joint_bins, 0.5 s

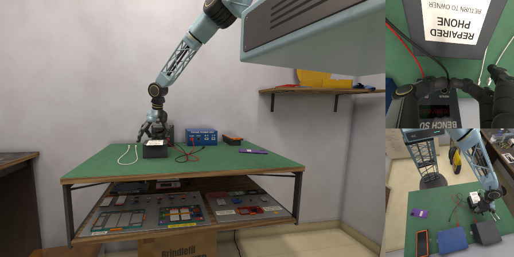R joints -3 71 25 70 -50 33 -29, 921 239 896, 28 1 -96, 19 98 7, 4, tips 0 -17 158, 30 94 176, 0 10 161, -30 95 176. Torso joints 696. Camera -81 423 1076, 92 -38 -12, -38 -92 1

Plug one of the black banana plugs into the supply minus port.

126 137 128 120 125 127 130 1 128 124 129 128 128 128 128 133 132 128 127 129 127
